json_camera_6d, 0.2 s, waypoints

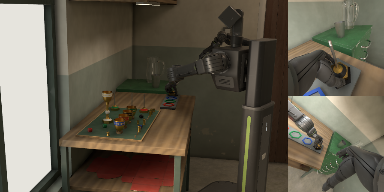R 446 -248 2643, -1 97 23, -90 -11 42, 81, tips 13 -10 103, 18 89 104, 3 90 105, -11 90 102, -24 88 86. L 207 -24 2689, 30 77 57, 77 16 -62, 31, tips 12 -9 105, 12 -67 105, 5 -38 53, -9 -36 47, -18 -35 43. Base. Camera 1394, 1 -97 -23
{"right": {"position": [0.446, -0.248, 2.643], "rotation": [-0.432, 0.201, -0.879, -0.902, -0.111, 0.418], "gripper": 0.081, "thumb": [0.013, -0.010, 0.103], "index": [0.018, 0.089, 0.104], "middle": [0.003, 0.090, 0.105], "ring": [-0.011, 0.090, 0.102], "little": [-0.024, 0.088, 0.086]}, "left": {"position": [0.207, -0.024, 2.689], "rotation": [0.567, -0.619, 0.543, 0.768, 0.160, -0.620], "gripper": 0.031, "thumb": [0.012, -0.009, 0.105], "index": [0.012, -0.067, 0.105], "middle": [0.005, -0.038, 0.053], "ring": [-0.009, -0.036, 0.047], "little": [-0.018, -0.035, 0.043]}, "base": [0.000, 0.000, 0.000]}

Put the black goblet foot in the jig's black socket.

{"right": {"position": [0.446, -0.249, 2.642], "rotation": [-0.438, 0.201, -0.876, -0.899, -0.110, 0.424], "gripper": 0.081, "thumb": [0.013, -0.010, 0.103], "index": [0.018, 0.089, 0.104], "middle": [0.003, 0.090, 0.105], "ring": [-0.011, 0.090, 0.102], "little": [-0.024, 0.088, 0.086]}, "left": {"position": [0.207, -0.022, 2.690], "rotation": [0.571, -0.616, 0.543, 0.766, 0.162, -0.622], "gripper": 0.016, "thumb": [0.015, -0.032, 0.101], "index": [0.015, -0.045, 0.100], "middle": [0.005, -0.038, 0.053], "ring": [-0.009, -0.036, 0.047], "little": [-0.018, -0.035, 0.043]}, "base": [0.000, 0.000, 0.000]}
